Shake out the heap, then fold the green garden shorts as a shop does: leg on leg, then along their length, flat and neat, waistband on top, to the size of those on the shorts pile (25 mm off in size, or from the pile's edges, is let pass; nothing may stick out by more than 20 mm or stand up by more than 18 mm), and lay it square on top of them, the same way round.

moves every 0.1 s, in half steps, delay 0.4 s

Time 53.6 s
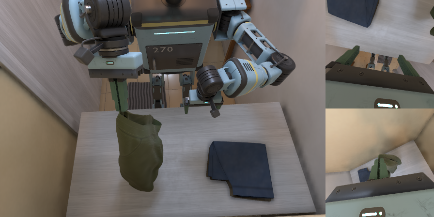C562 R471614309503579439403516516003e427619385 L532698350500600501400500496110e601665377

hold
hold
hold
hold
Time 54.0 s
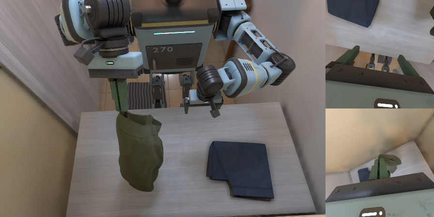C562 R471614309503579439403516516003e427619385 L532698350500600501400500496110e601665377

hold
hold
hold
hold
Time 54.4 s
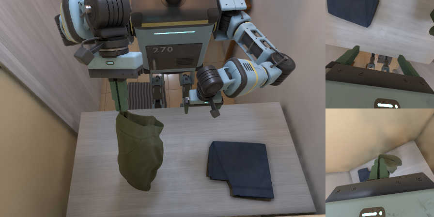C562 R471614309503579439403516516003e427619385 L532698350500600501400500496110e601665377

hold
hold
hold
hold
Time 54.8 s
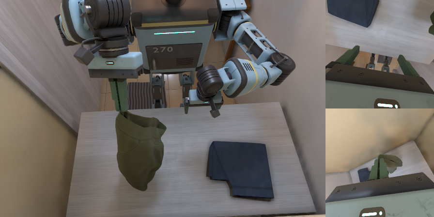C562 R471614309503579439403516516003e427619385 L532698350500600501400500496110e601665377

hold
hold
hold
L499500502
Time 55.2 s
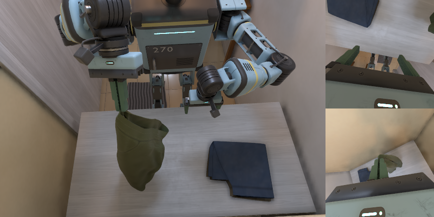C562 R471614309503579439403516516003e427619385 L532698350500600501400500496110e601665377

L494500505502498504500
L487502510504494508500e504500501
L480502517508490513500e506498502
L472500524511488516500e506498502
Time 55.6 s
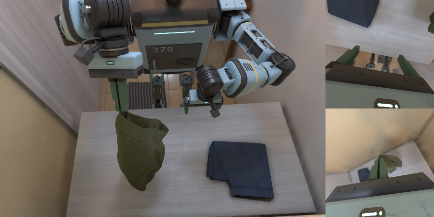C562 R471614309503579439403516516003e427619385 L532698350500600501400500496110e601665377

L465498529516484519500e508498503
L459496534519480524500e509500504
L454492541522476527500e511500506
L449486547528472529500e512500507
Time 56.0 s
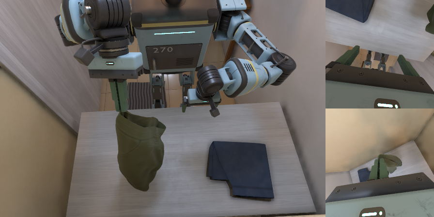C562 R471614309503579439403516516003e427619384 L528698353492600505401493491110e601665377

L445478553535466529500e512500507
L442468554543462530500e514500505
L442458554550460530500e515500506
L442448554558456529500e517500508
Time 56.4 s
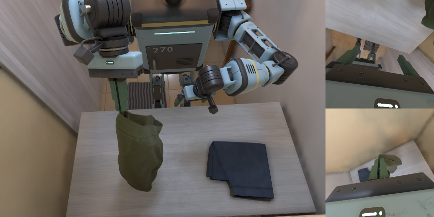C562 R471614309503579439403516516003e427619385 L519697361473595517406478472110e603665378

L443434549565454527500e517498510
L447426540572452524500e519500512
L453418529579450522500e520500510
L458416516586450520500e522502511
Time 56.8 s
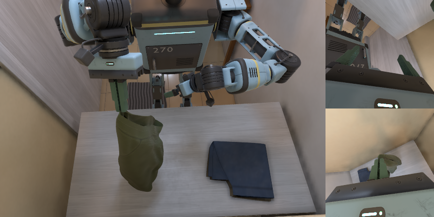C562 R471614309503579439403516516003e427620384 L506689373446577535425476438110e606665379

L464414501594450516500e520502510
L471414485599452515500e520500513
L480426467603454513500e520502513
L489436452604456511500e520502513
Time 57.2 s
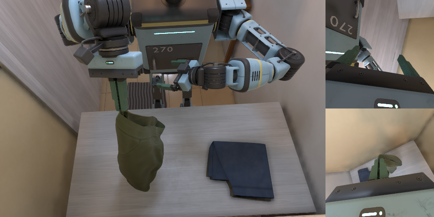C562 R471614309503579439403516516003e427619385 L495672381421542543456510411110e610664381

L497450440608458509500e520504513
L504466432608460509500e518502513
L510482427607460508500e518500513
L517502425605462507500e516502512
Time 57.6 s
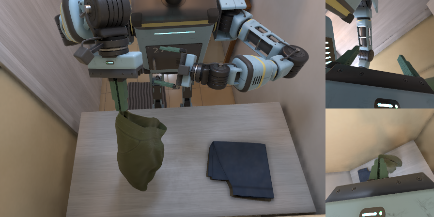C562 R471614310503579438403516516003e427619385 L489655376404505529484571432110e614664384

L524522425601464509500
L528534431598464509500
L530548440595464507500
L535556451586466505500e514500511
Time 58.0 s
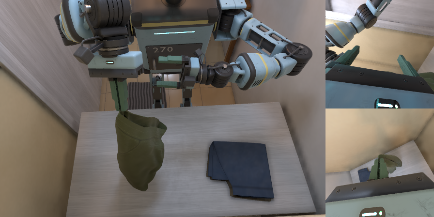C562 R471614309503579439403516516003e427619385 L491649360401490494490599502110e618664387

L536562462579466505500e513506510
L537566471575468504500e508502509
L536562479566470505500e510498510
L534560488558472503500
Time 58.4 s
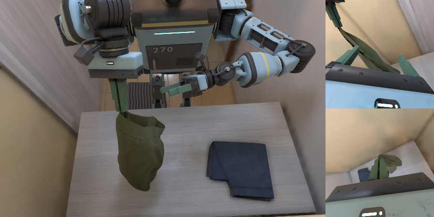C562 R471614309503579439403516516003e427619384 L497658346407500463475573564110e621663389

L531556496550476500500
L528548499543478500500
L523538503536482499500
L518530503526486499500
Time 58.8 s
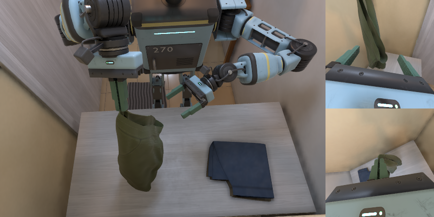C562 R471614309503579439403516516003e427619385 L505672341418522448455530584110e624664391

L513520502516490499500
L506512502510494500500
L502504501
hold
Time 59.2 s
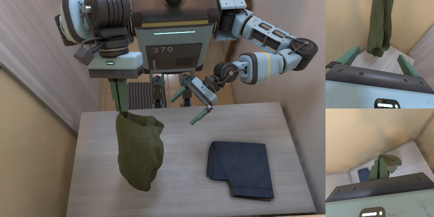C562 R471614309503579439403516516003e427619384 L511682341426539445442505581110e625664393

hold
hold
hold
hold
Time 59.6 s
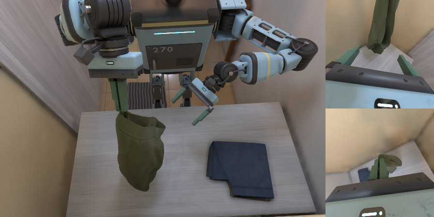C562 R471614309503579439403516516003e427619385 L512684341428542445439500579110e626665393

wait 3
L495504496500498500478
L489508492499494502460
L483512490498490503463
L480514487495488504460
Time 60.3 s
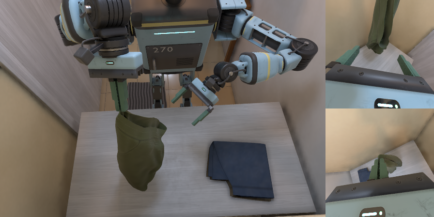C562 R471614309503579439403516516003e427619385 L512684341428542445439500579110e626665393

L478514486495488504470e473526477
L478514486495486506466e470526477
L475514486495486506500
L475516486496486505500
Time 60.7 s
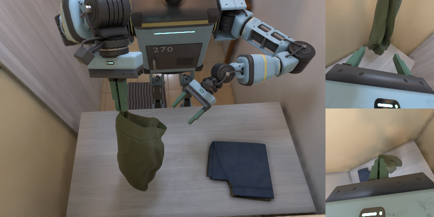C562 R471614309503579439403516516003e427619385 L510686339430541441436500577074e623668391

L478516486495486504500
L480514487495488504500
L484512488498490503500
L489510492498492503500
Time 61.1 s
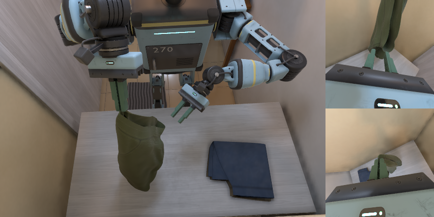C562 R471614309503579439403516516003e427619385 L505689336435536433428500570026e617674385

L492504497
L497502500
hold
L502500501500498500500
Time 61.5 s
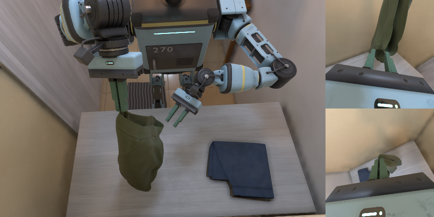C562 R471614309503579439403516516003e427619385 L500692333441532426422500563026e610680382

hold
hold
hold
hold
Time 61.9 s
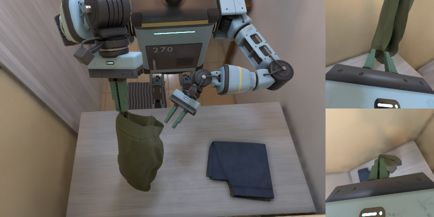C562 R471614309503579439403516516003e427619385 L500693333442531425421500561026e608681381

hold
hold
hold
hold
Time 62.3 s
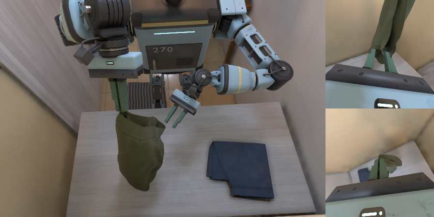C562 R471614309503579439403516516003e427619385 L500693333442531424421500561026e608682381

hold
hold
hold
L492500494
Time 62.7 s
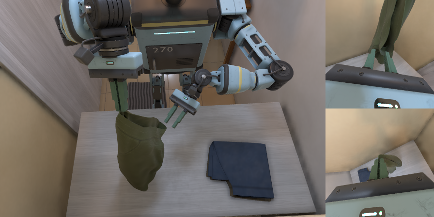C562 R471614309503579439403516516003e427619385 L500693333442531424421500561026e608682381

L484502485
L480506477
L481510473
L481510473
L481510473
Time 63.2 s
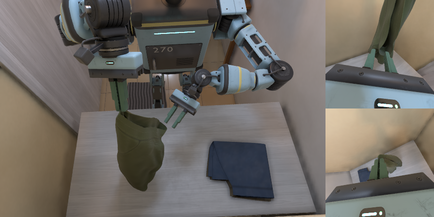C562 R471614309503579439403516516003e427619385 L499693332442531424421500561026e607682380

L479512474e479498491
L481512476e482498491
L489504484
L496502495
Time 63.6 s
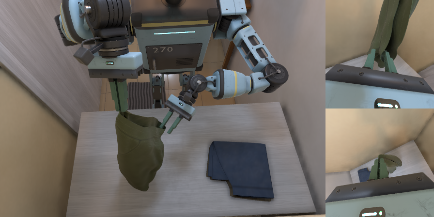C562 R471614309503579439403516516003e427619384 L495695327442531424421500561026e603683378

hold
hold
hold
hold
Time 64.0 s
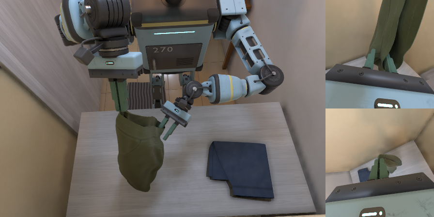C562 R471614309503579439403516516003e427619384 L491697322442531424421500561026e599683377

hold
hold
hold
hold
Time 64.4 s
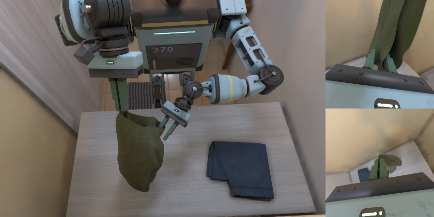C562 R471614309503579439403516516003e427619385 L491697322442531424421500561026e598683377

hold
hold
hold
hold
hold
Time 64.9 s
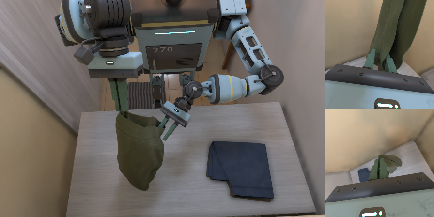C562 R471614309503579439403516516003e427619384 L491697322442531424421500561026e598683377

hold
hold
hold
hold
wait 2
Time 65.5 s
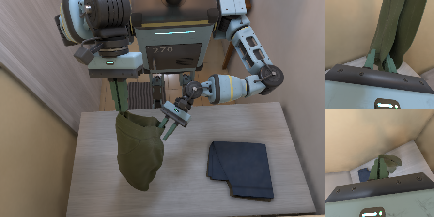C562 R471614309503579439403516516003e427619384 L491697322442531424421500561026e599683377

hold
hold
hold
hold
L500500500500500500474
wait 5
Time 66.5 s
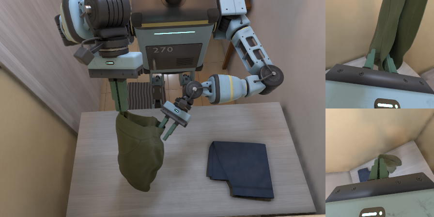C562 R471614309503579439403516516003e427619384 L491697322442531424421500561026e599683377

hold
hold
hold
hold
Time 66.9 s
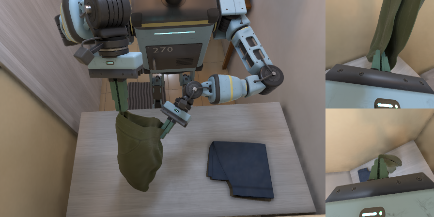C562 R471614309503579439403516516003e427619384 L491697322442531424421500561002e598683377

hold
R492504504 L502492501503498500500
R484508505499498502500 L503482500506494499500
R475512506500498503500 L500476500507492498500
R472512507500498503500 L500476500508490496500
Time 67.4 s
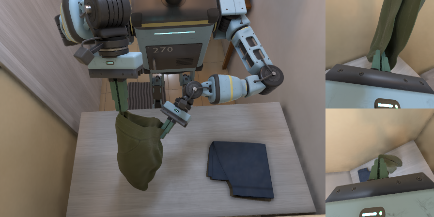C562 R471614309503579439403516516003e427619384 L491697322442531424421500561002e598683377

R471514505500496503500 L502472501508490496500
R470516507e462510507 L503468502510488497500
R467518507499496502500e458510509 L503466502512486497500
R463518509500496503500 L503464500512486497500
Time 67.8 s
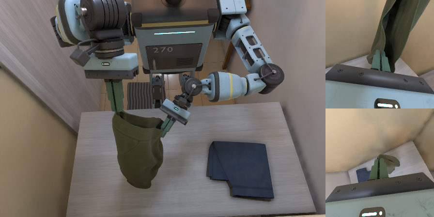C562 R467616310502579439402515515003e423621385 L491693322446535423418499557002e597680376

R461524508500496503500 L503466500512486497500
R461522508499496504500 L503460500511486496500
R457520510499496504500 L504458501512484497500
R457522510500496503500 L505456504514484495500e474454495
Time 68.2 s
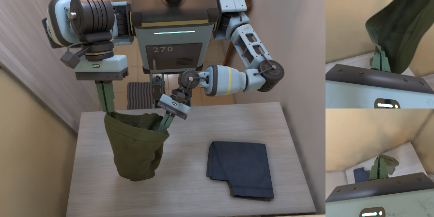C562 R460620312503579438402513512003e414623386 L492686322454542422413497549002e594673374

R457522510500496503500 L505456504514484495500e471452498
R456524509499494504500 L503456502514482495500e470456500
R456520512499494504500 L503454502512482497500e469456501
R456526509502496504500 L503460502515484496500
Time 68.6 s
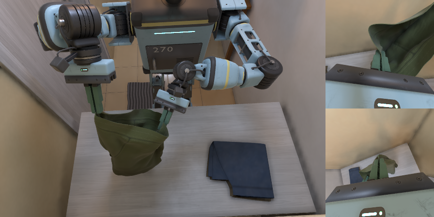C562 R451625314503579438401510509003e405628388 L493677322464551422408495539002e588665373

R456524509500496503500 L503456502514484495500
R457522510499496504500e462518524 L505456504514484495500
R459522511499496504500e465518523 L505458504512484497500
R460520510500494503500e467518523 L505460504512484497500
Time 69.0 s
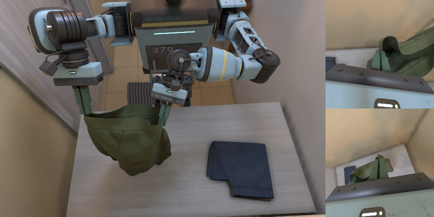C562 R442631316503579439400507505003e396633391 L493668323476560424404495527002e582655373

R462520507500496503500 L504462505511486496500
R464520508500496503500 L503464502511486496500
R467522507500496503500 L503468502511486496500
R467518507499496504500 L503466502510488497500
